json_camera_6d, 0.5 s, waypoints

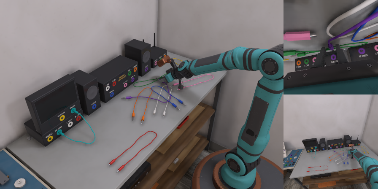R 133 -94 1675, -55 22 80, -67 46 -58, 30. Camera 955, -2 -80 -60
{"arm": {"position": [0.133, -0.094, 1.675], "rotation": [0.494, 0.863, 0.108, -0.670, 0.457, -0.584], "gripper": 0.030}}

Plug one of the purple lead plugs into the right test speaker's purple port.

{"arm": {"position": [0.133, -0.091, 1.677], "rotation": [0.495, 0.862, 0.108, -0.671, 0.458, -0.584], "gripper": 0.030}}
